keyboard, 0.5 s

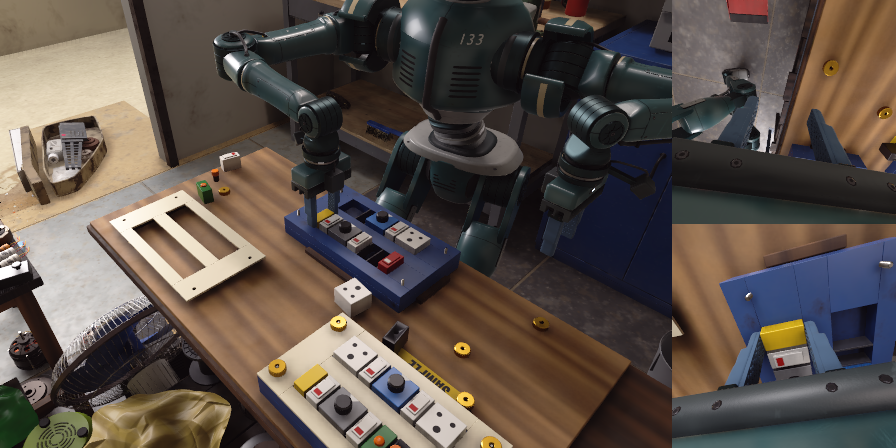R -29 605 814, 0 100 0, 73 0 69, 45. L 363 535 652, 0 100 -1, -73 0 -68, 56. Base. Camera 672, 0 61 79, 100 0 0

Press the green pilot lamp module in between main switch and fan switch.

R> a1 r9 z10
